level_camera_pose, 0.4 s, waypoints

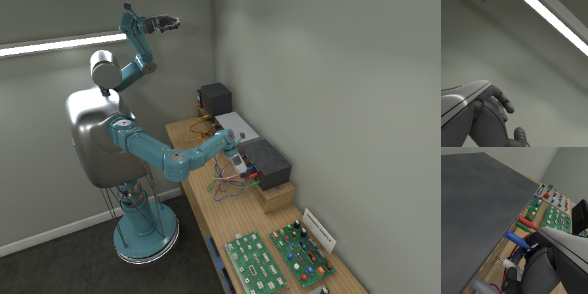R 74 803 792, 13 94 31, 39 24 -89, 0, tips 19 35 106, 20 55 108, 7 45 62. L -203 198 1045, 67 17 -72, -74 13 -66, 18, tips 17 -24 107, 17 -70 108, 7 -43 74. Base. Camera 1743, -2 62 78, 100 4 0
R519701448513594531539524411000t500500500i500500500m500500500 L449549511567517428426513434018t500500500i500500500m500500500 B500500500

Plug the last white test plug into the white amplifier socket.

R520701449513594531539524411000t500511495i501489494m500501499 Lm500500499
